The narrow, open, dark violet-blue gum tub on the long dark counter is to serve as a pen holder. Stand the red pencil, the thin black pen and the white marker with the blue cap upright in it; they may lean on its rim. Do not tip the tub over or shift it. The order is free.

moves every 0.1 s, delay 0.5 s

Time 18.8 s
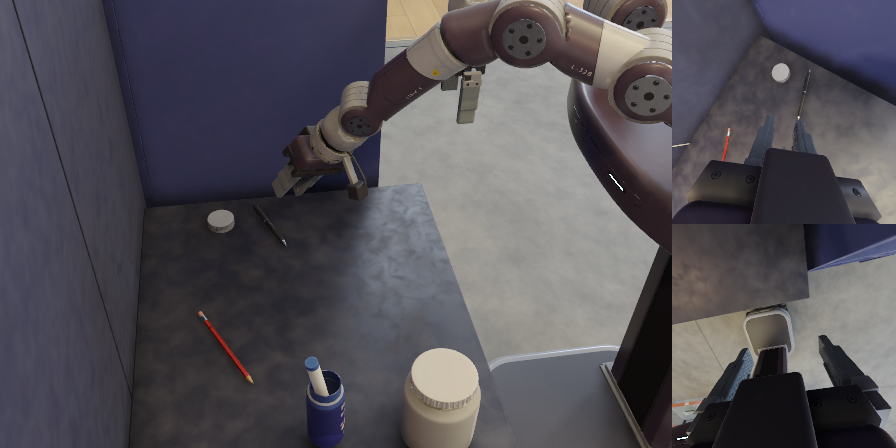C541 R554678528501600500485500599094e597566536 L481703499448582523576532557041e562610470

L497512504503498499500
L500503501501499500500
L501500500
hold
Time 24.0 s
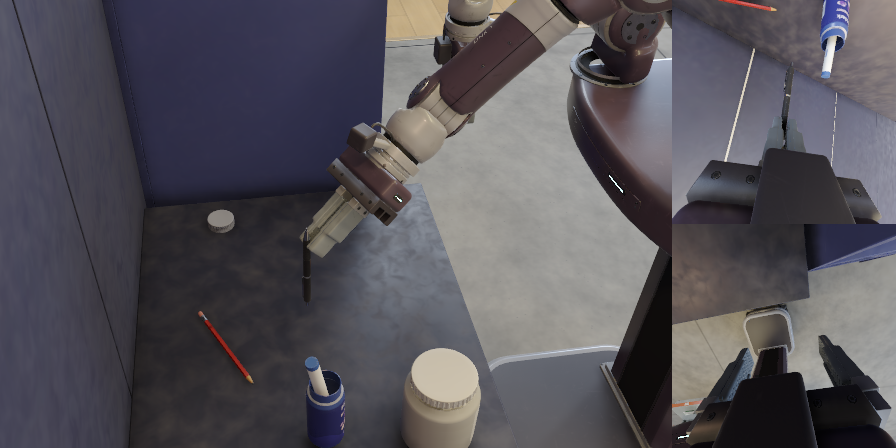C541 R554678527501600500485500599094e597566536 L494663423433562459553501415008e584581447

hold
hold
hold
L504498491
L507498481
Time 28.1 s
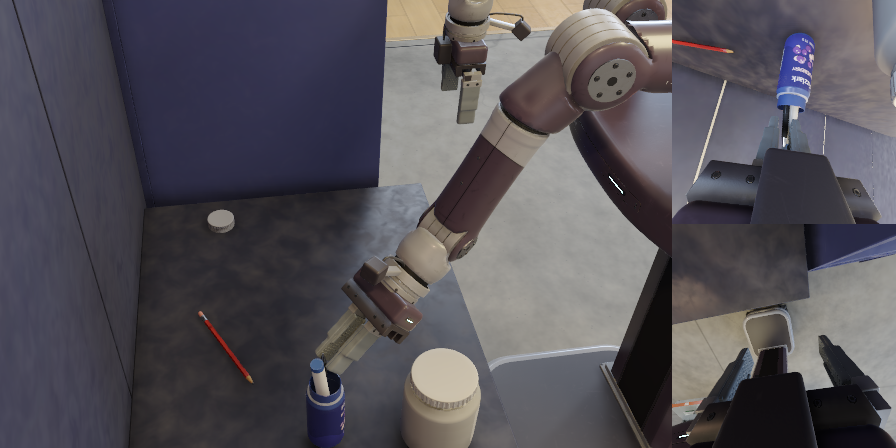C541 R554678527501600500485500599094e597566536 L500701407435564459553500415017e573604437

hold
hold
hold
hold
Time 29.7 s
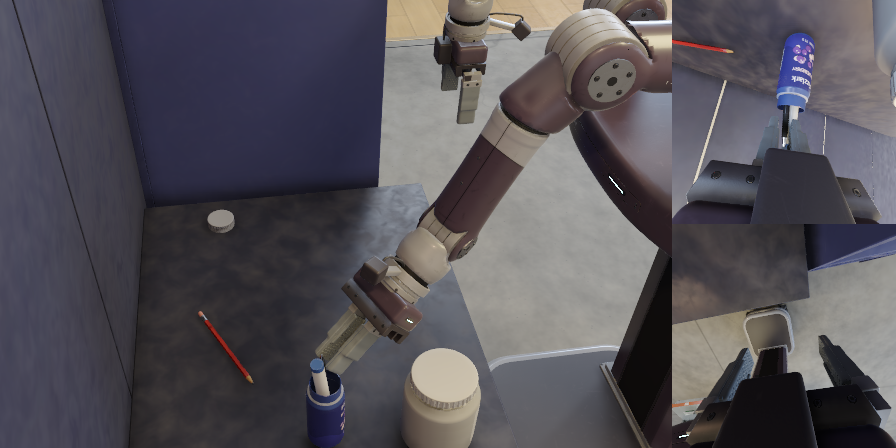C541 R554678527501600500485500599094e597566536 L500701407435564459553500415017e573604437

hold
hold
L504495502
L507489505
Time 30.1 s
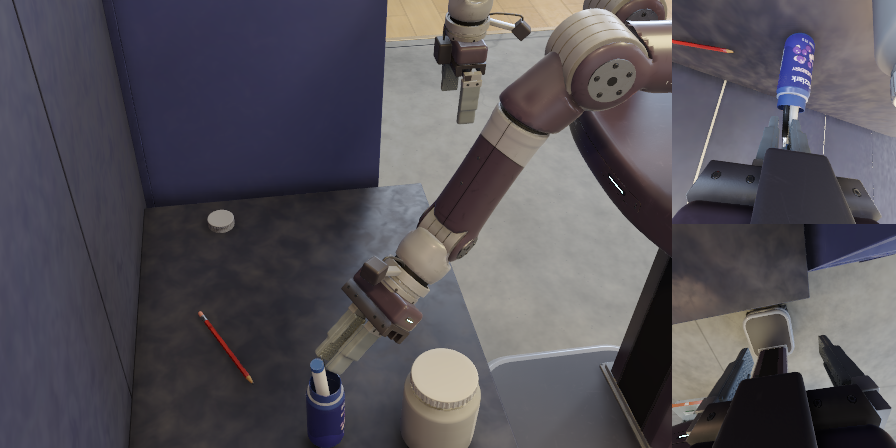C541 R554678527501600500485500599094e597566536 L500701407435564459553500415017e573604437

L511481508501497501500
L514475511504492502500
L513476511508485504500
L509481511511478507511
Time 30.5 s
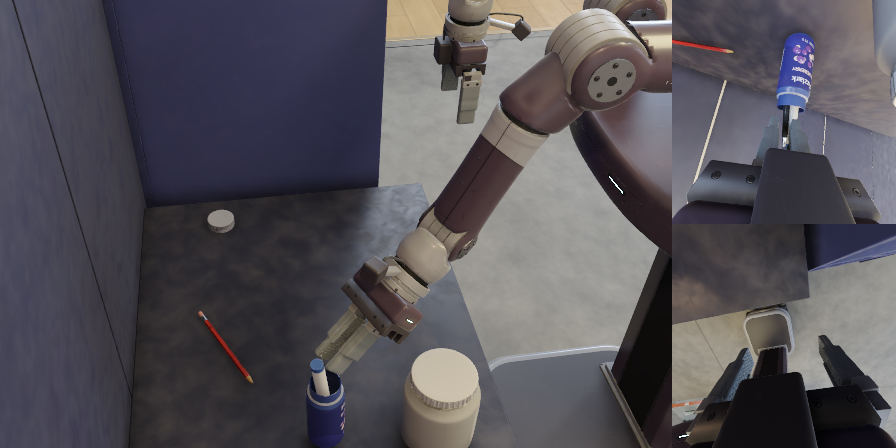C541 R554678527501600500485500599094e597566536 L500701407435564459553500415017e573604437

L504486510512475509500
L501490509513474509525
L498494509513475510500
L496497509512476511518
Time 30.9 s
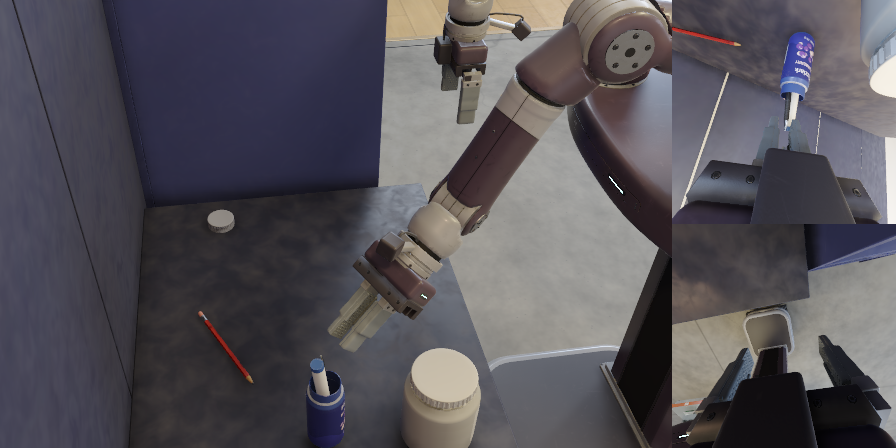C541 R554678527501600500485500599094e597566536 L505692411437565457560505420017e577597440

L492501508513476512500
L490504508514477513514
L487507507514478513500
L485510507514479514505
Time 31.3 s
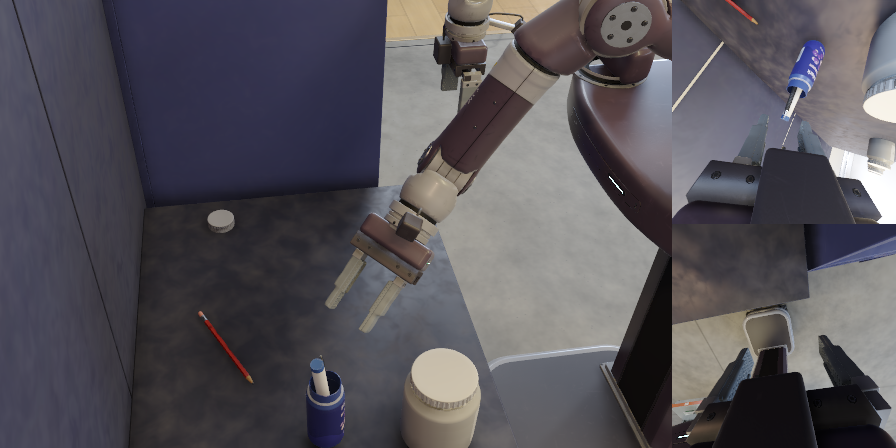C541 R554678527501600500485500599094e597566536 L505687416446566447582527450044e578593446

L483513508515480514500
L482515508517481514500
L481517507518482514500
L481518506519483514500
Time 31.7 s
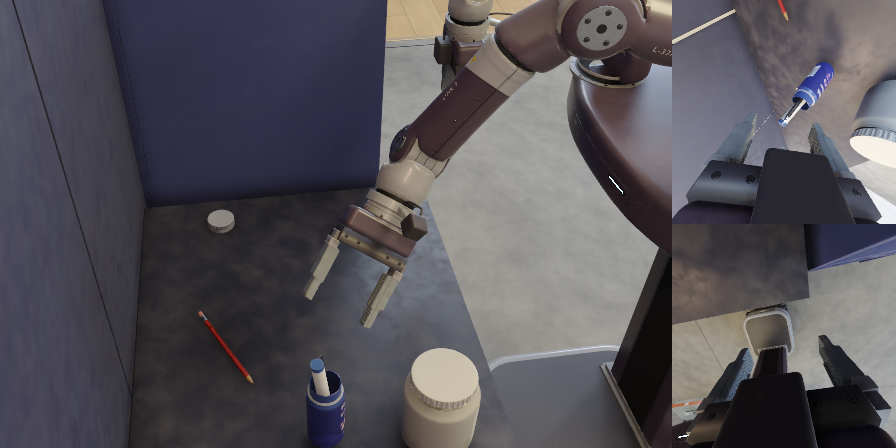C541 R554678528501600500485500599094e597566536 L501688419454568443586549489076e574596450

L480521507520483514500
L479522507521484513500
L480522507522485512500
L481523506523486511500
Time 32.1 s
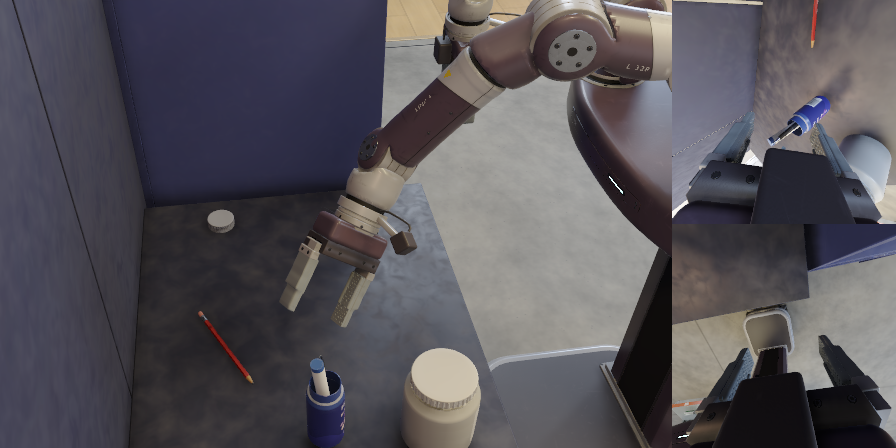C541 R554678528501600500485500599094e597566536 L493694423457572446572563528081e568603451

L481524506524486510500
L481525506525486509500
L482525507525487507500
L484524507525488506500
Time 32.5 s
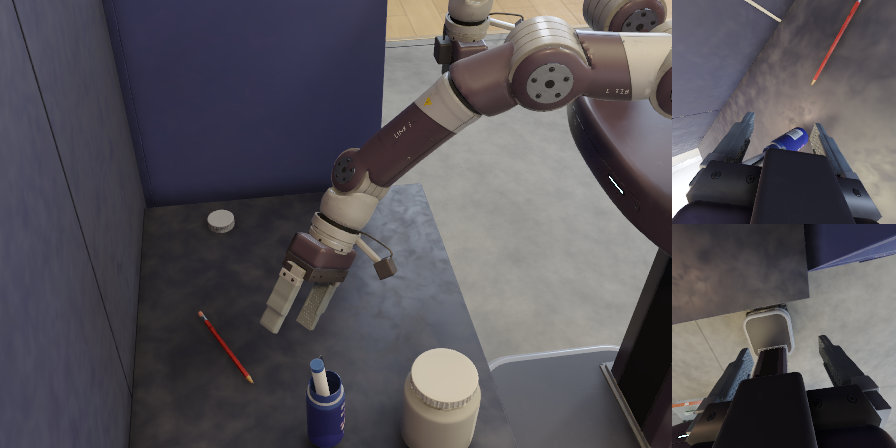C541 R554678528501600500485500599094e597566536 L484704426456579457547561564081e563612450

L486524507526488505500
L488522505524488503500
L491517504516493502500
L495511503508498502500
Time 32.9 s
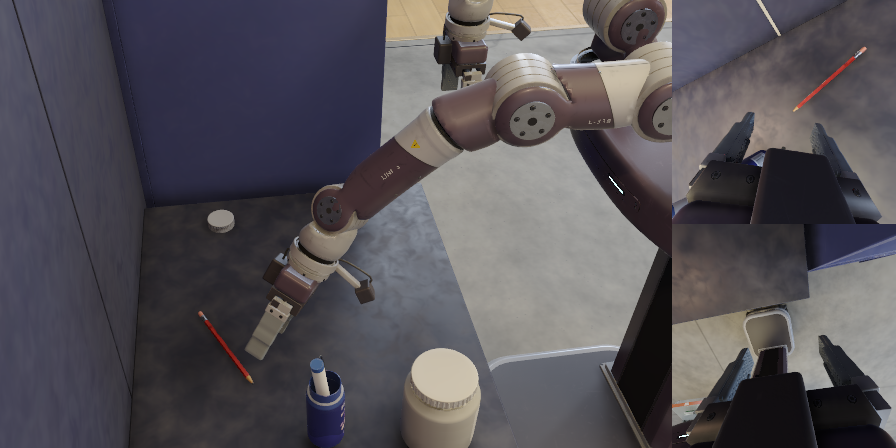C541 R554678528501600500485500599094e597566536 L475715428452585477522537590081e558622445

hold
L501500500
L501499500500500500500
hold
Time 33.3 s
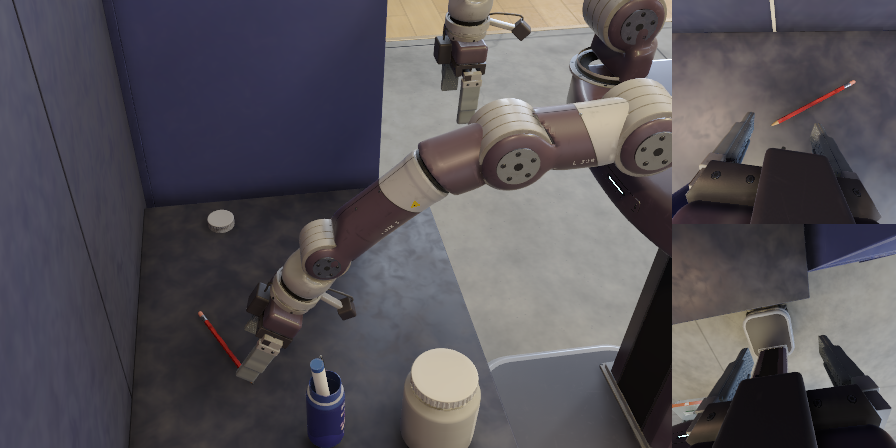C541 R554678527501600500485500599094e597566536 L469726431450587497502505600081e554634439

hold
hold
hold
hold
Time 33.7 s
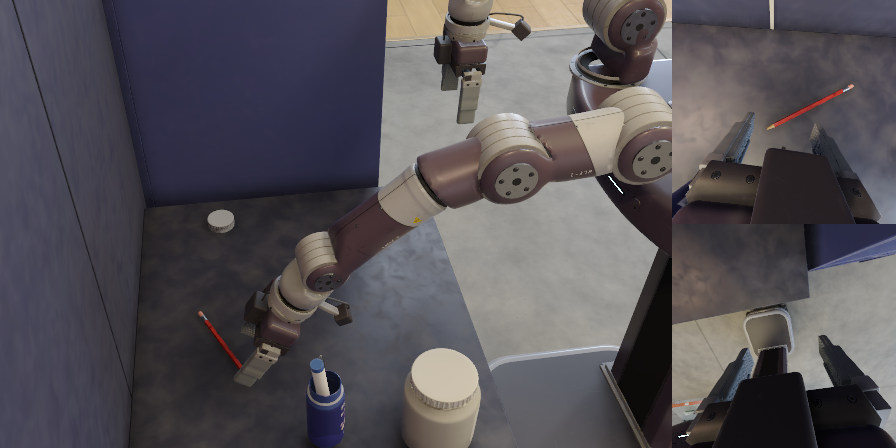C541 R554678528501600500485500599094e597566536 L468728431449586500502501600081e554638438

hold
hold
hold
hold
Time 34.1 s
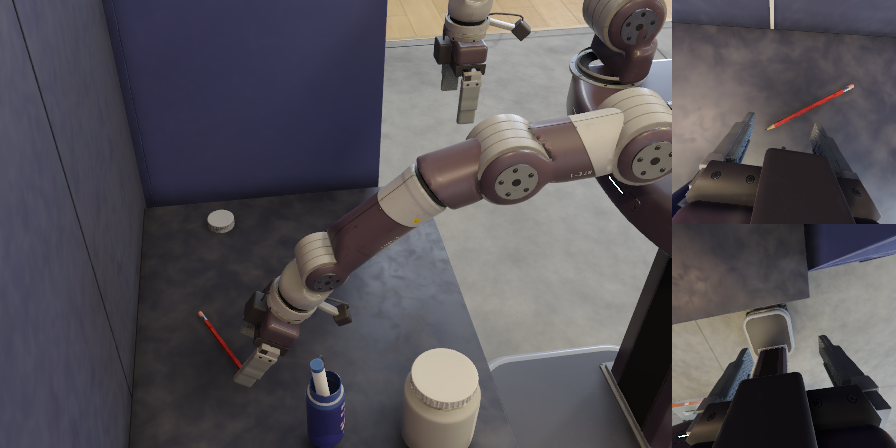C541 R554678527501600500485500599094e597566536 L468728431449586500502500600081e554639438

hold
hold
hold
hold
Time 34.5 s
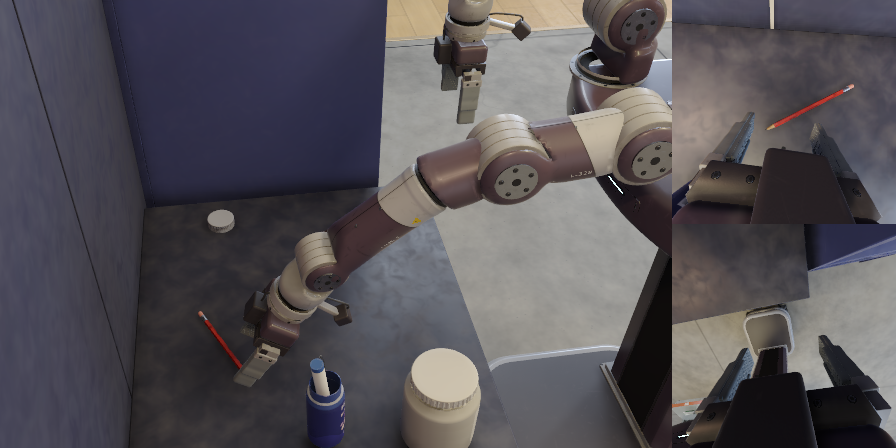C541 R554678527501600500485500599094e597566536 L468728431449586500502501600081e554638438

hold
hold
hold
hold
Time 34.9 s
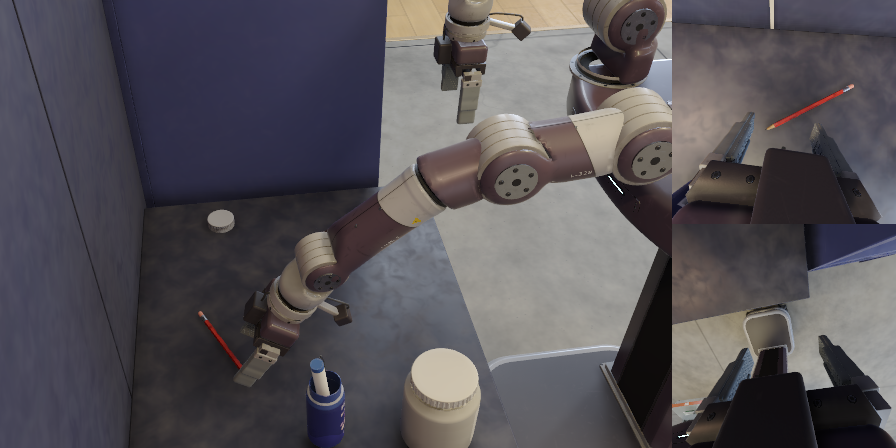C541 R554678527501600500485500599094e597566536 L468728431449586500502501600081e554638438

L499502500
L498505499
L496509499
L494511499
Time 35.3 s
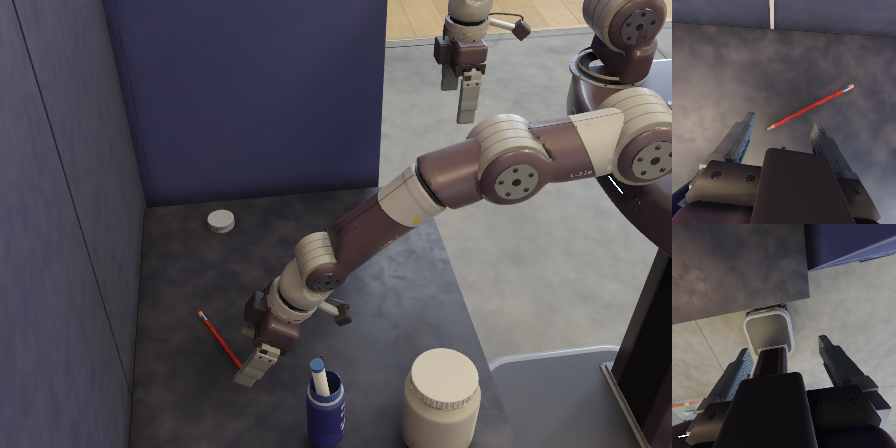C541 R554678527501600500485500599094e597566536 L468728431449586500502501600081e554638438

L493511500
L495509500
L497505500
L499502500
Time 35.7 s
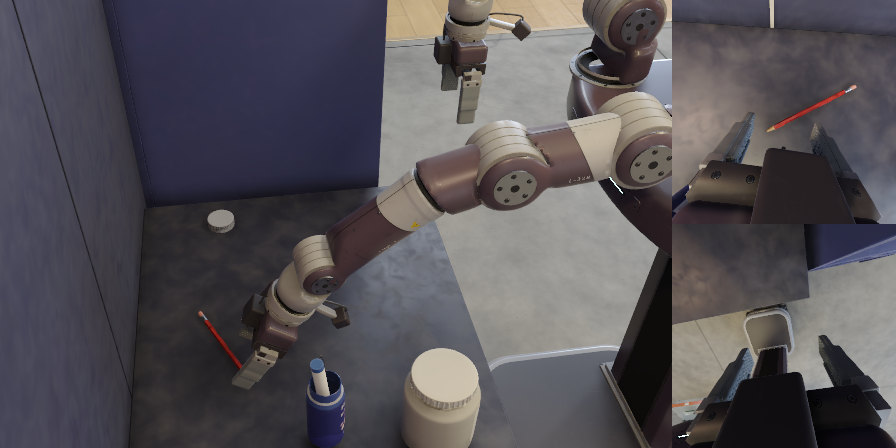C541 R554678528501600500485500599094e597566536 L467729431449586500502500600081e554641438

hold
hold
hold
L501499500500500500460
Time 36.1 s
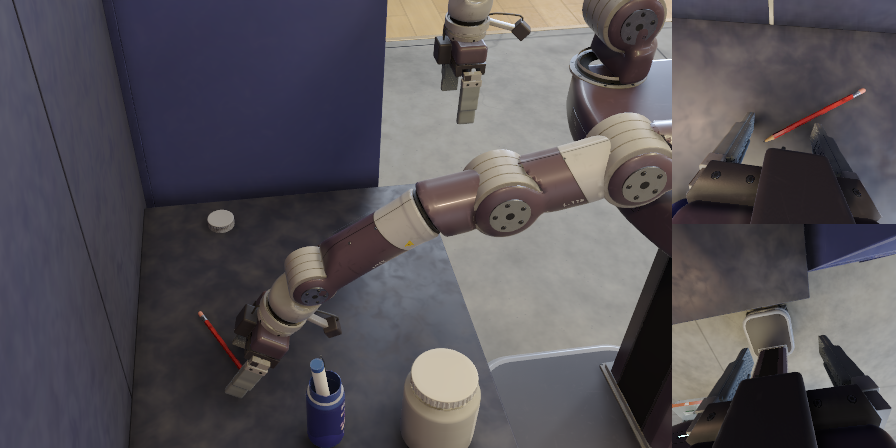C541 R554678527501600500485500599094e597566536 L464734431450586500502500600081e554652438

L501499500500500500460
L501499500500500500460
L502499500500500500460
hold
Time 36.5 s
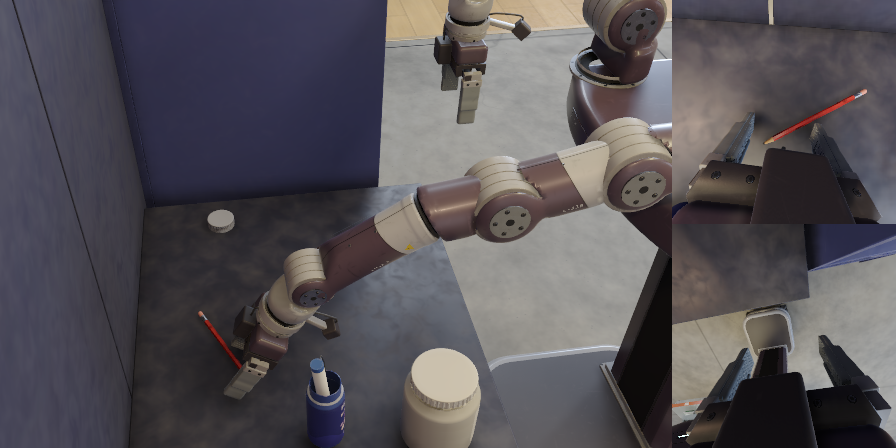C541 R554678528501600500485500599094e597566536 L463735431449586500502500600081e555654438

hold
L503506500
hold
hold
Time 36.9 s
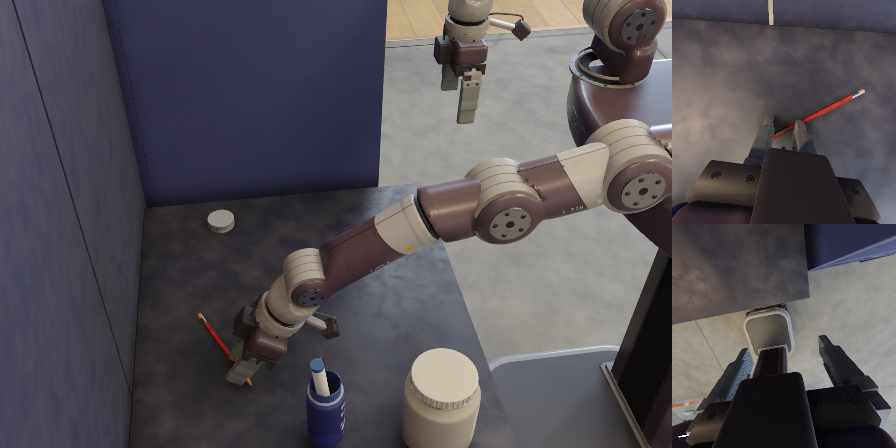C541 R554678528501600500485500599094e597566536 L463735431449586500502501600016e555655438

hold
hold
hold
hold
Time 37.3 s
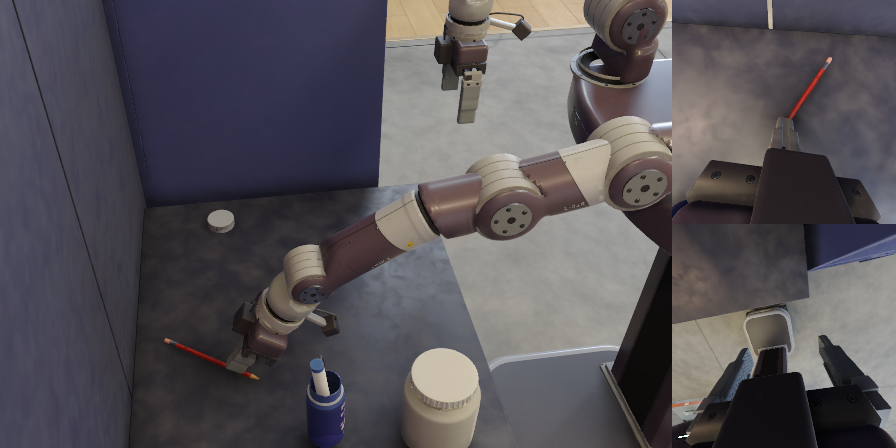C541 R555678528501600500485500599094e597566536 L463733431449586500502501600000e555654438

hold
hold
hold
L503502500
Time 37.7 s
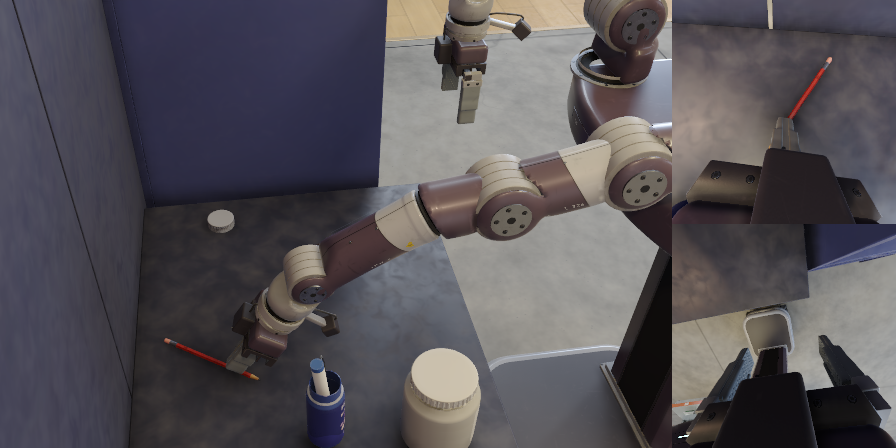C541 R555678528501600500485500599094e597566536 L463733431449586500502501600000e555654438

L503497500
L507489499500500501500
L510482499500500503534
L512484500500499506500
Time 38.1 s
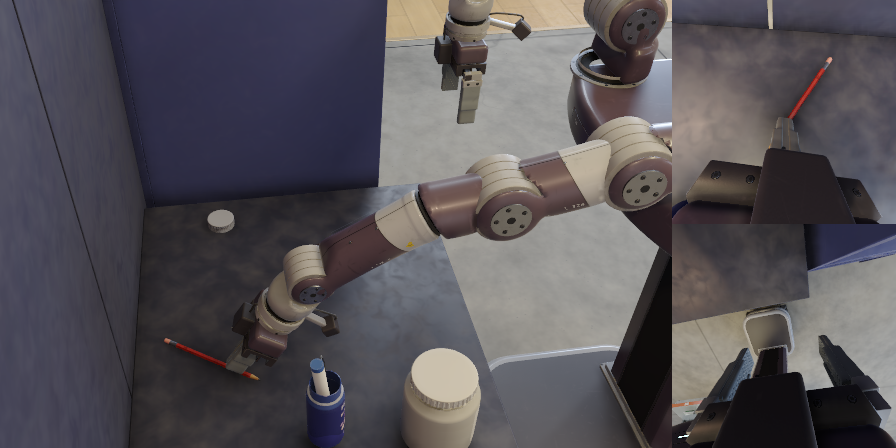C541 R554678528501600500485500599094e597566536 L463733431449586500502501600000e555654438

L512490500501499510500
L512494498500498511507
L510498496499498510500
L509502499500499507500
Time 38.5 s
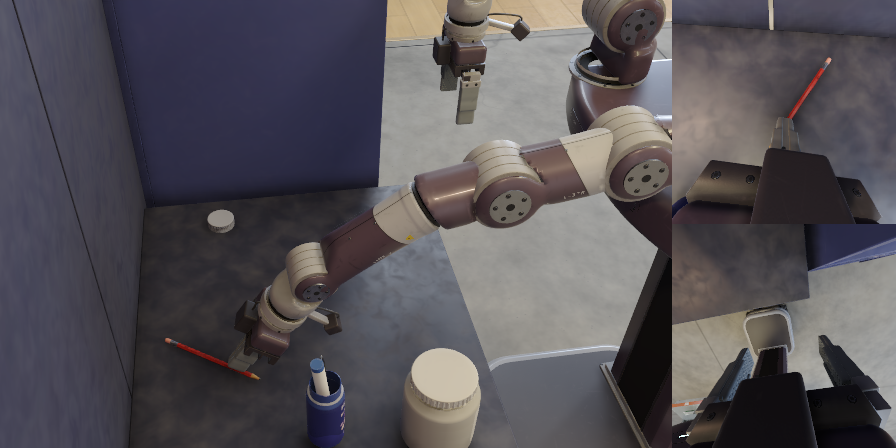C541 R554678527501600500485500599094e597566536 L464731431448585500502500600000e554648438

L507503500
L504502501500500501500
hold
hold
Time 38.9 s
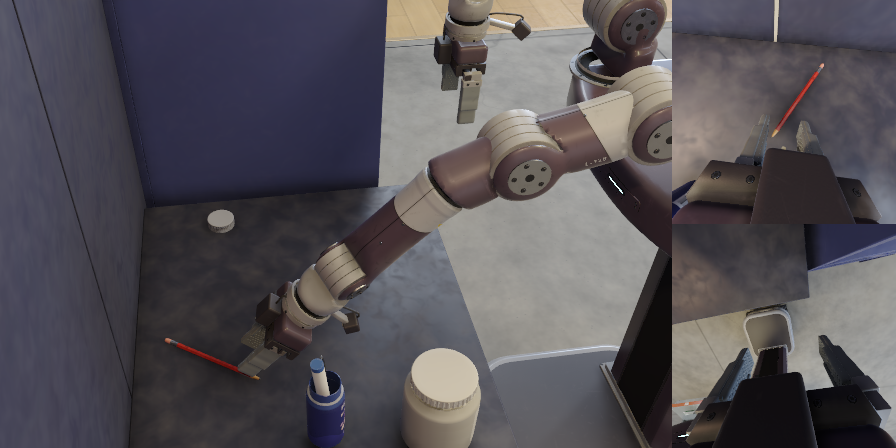C541 R554678528501600500485500599094e597566536 L469727429435576498499501600041e561639438

hold
hold
hold
hold
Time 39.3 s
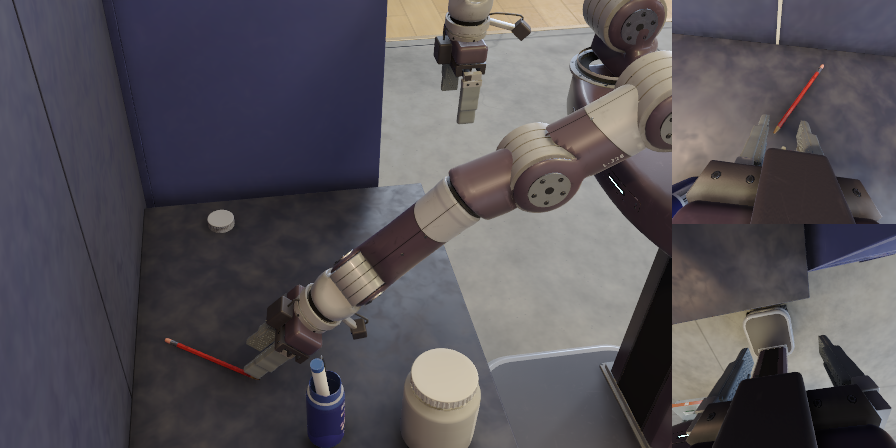C541 R554678527501600500485500599094e597566536 L471728429433574498498501600041e564642438

hold
hold
hold
hold
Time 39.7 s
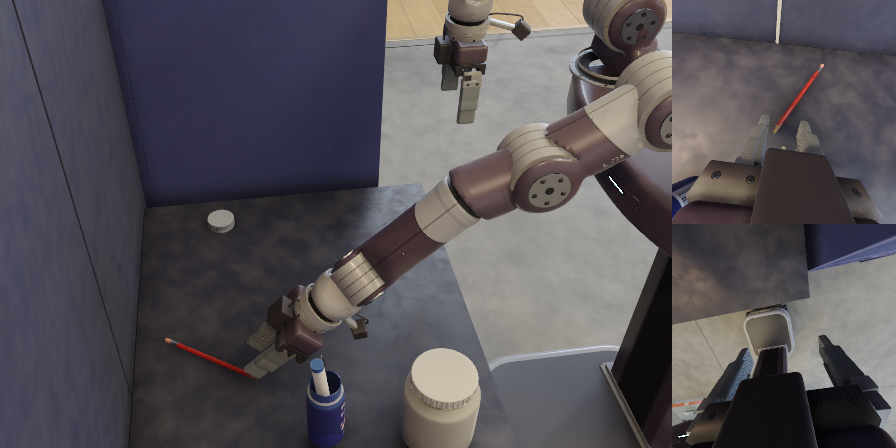C541 R554678527501600500485500599094e597566536 L471728430433574498498501600041e564642438

hold
hold
L498502500
L495505500
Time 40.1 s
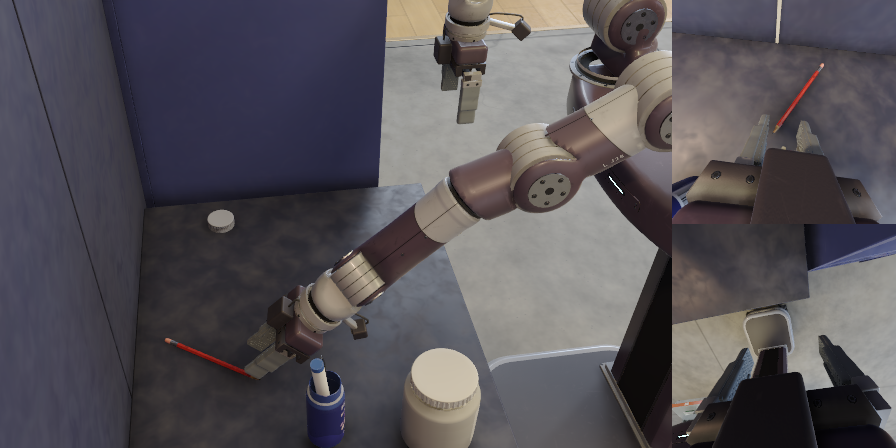C541 R554678527501600500485500599094e597566536 L471728430433574498498501600041e564642438

L492508500
L490510500
L490510500
L492508500500499500500
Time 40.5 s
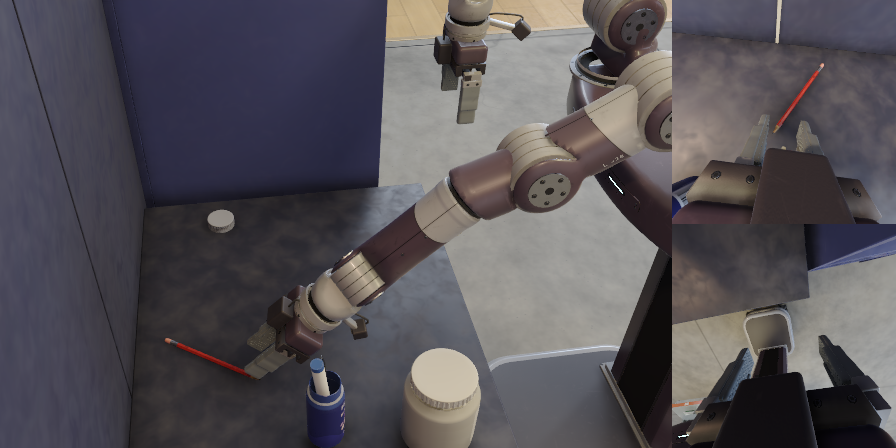C541 R554678527501600500485500599094e597566536 L471728430433574498498501600041e564642438

L495505500
L498502500
L500500500
hold
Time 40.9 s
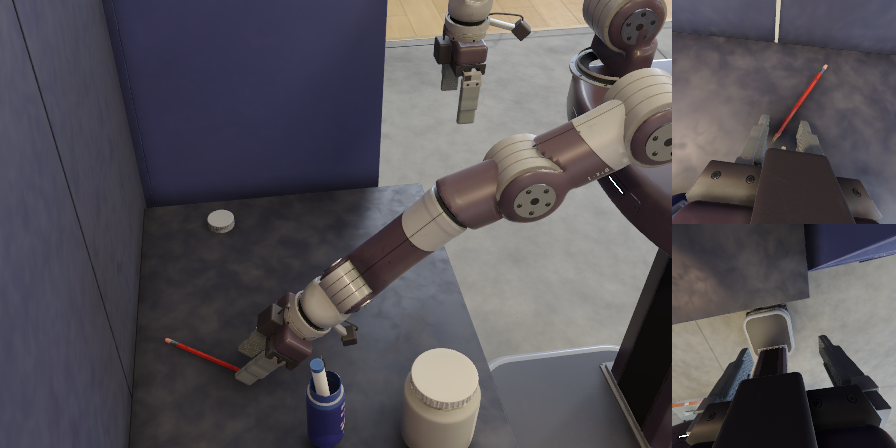C541 R554678527501600500485500599094e597566536 L467732429433574498498501600041e561646438

hold
L501499500500500500460
hold
hold
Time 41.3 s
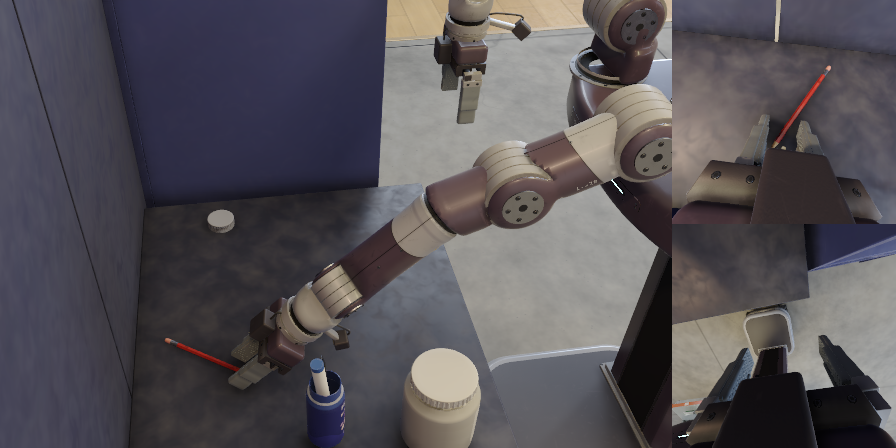C541 R554678528501600500485500599094e597566536 L464734429433574497497501600041e558648438

hold
hold
hold
hold
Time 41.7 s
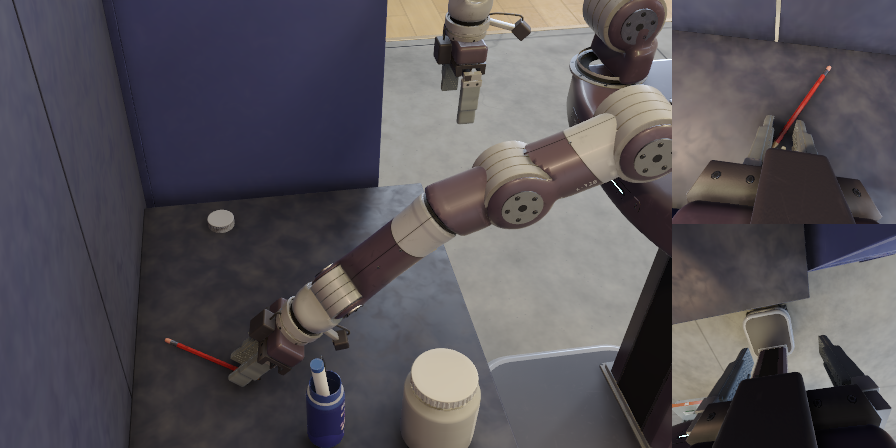C541 R554678527501600500485500599094e597566536 L464734429433574497497501600015e558649438

hold
hold
hold
hold
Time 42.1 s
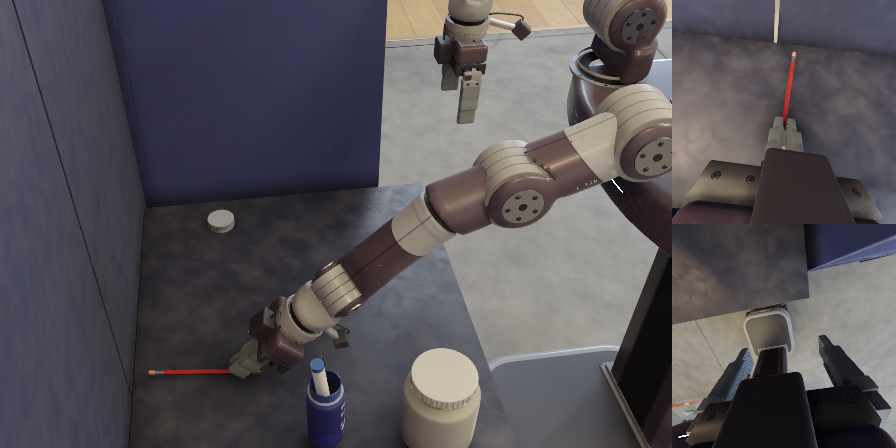C541 R554678528501600500485500599094e597566536 L464734430433574498497501600005e558648438

hold
L502501498500500500510
L502501498500500500508
L501501499
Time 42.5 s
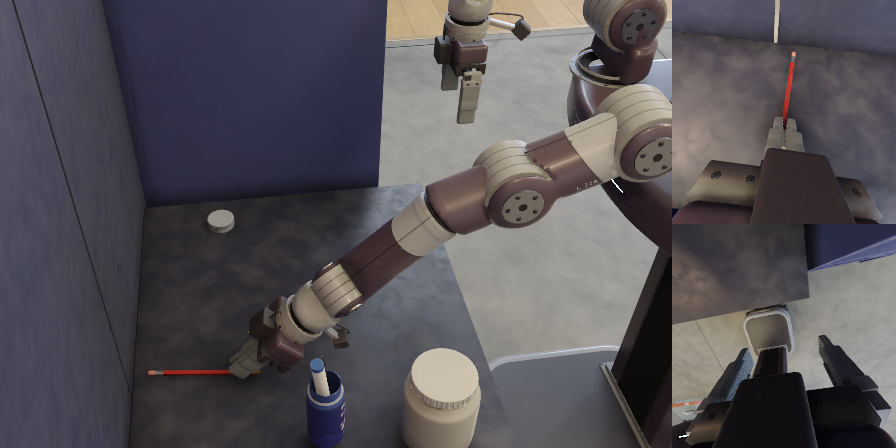C541 R554678528501600500485500599094e597566536 L464734430433574498497501600006e558648438

hold
L501500500
hold
hold
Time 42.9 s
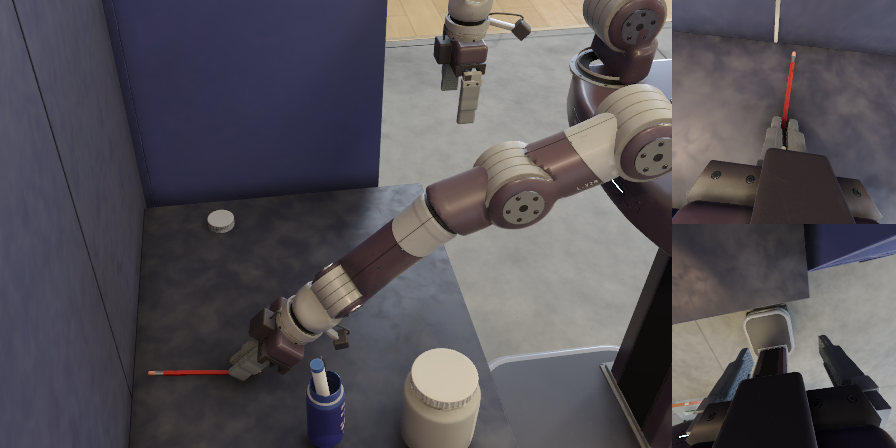C541 R554678528501600500485500599094e597566536 L464734429433574498498501600015e558649438

L501500500500500500487
hold
hold
hold
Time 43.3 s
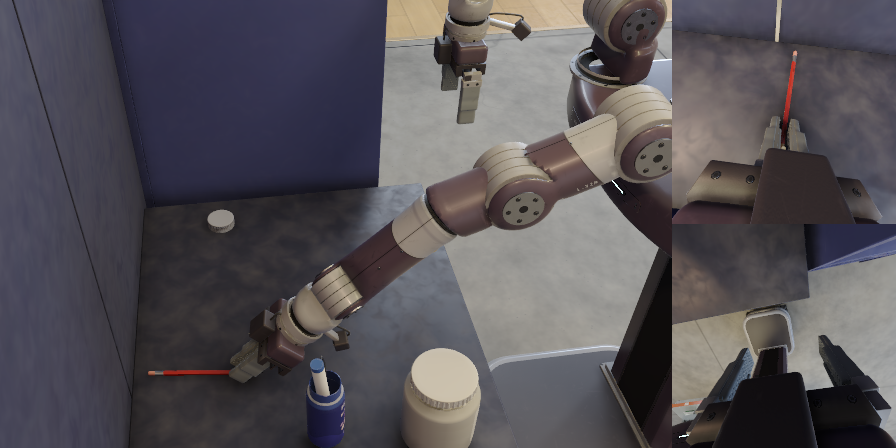C541 R554678528501600500485500599094e597566536 L464734429433574498497501600014e558649438

hold
hold
hold
L501497501
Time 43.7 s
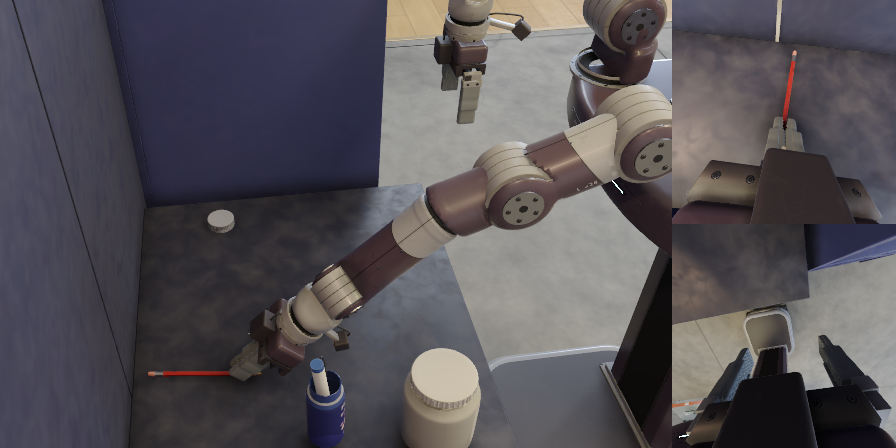C541 R554678527501600500485500599094e597566536 L464734429433574497497501600006e558649438

L501492501
L501485500
L501479500
L502476500
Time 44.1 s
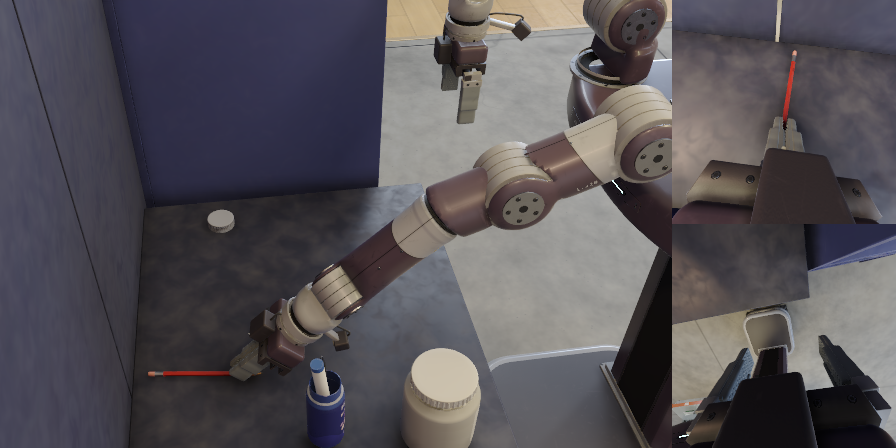C541 R554678527501600500485500599094e597566536 L464734429433574497497501600006e558649438

L502476500
L502476500
L502475500
L502474499
